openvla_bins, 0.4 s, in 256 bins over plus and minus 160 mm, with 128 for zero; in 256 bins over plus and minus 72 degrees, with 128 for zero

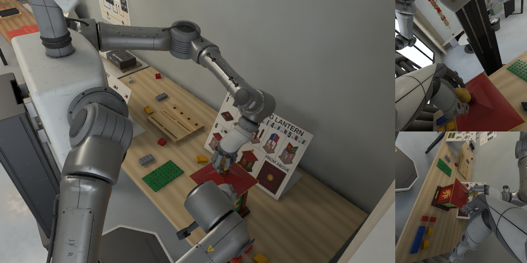R 93 228 793, 51 67 54, -17 -54 82, 104, tips 9 -10 133, 25 112 135, 7 113 135, -11 113 131. L 93 105 1013, -1 73 68, 76 -43 48, 38, tips 14 -24 134, 26 -78 135, 6 -78 135, -11 -43 70. Base. Camera 1031, 1 -74 -67

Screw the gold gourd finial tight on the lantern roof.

128 128 128 128 128 128 255 128 128 128 128 128 128 128 128 128 128 128 128 128 128 128 129 74 78 74 129 124 128 128 131 128 129 131 128 128 128 129 128 128 128
